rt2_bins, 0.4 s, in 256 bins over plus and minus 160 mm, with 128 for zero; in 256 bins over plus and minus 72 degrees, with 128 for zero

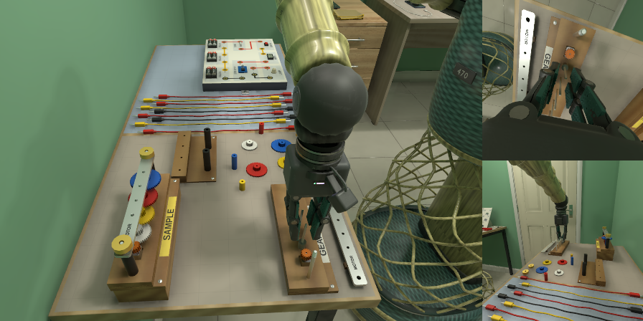R 650 260 73, 0 1 -100, 99 -13 0, 23. Camera 817 577 499, -14 -75 -65, -98 18 1

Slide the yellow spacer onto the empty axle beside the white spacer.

0 133 116 166 128 128 131 196
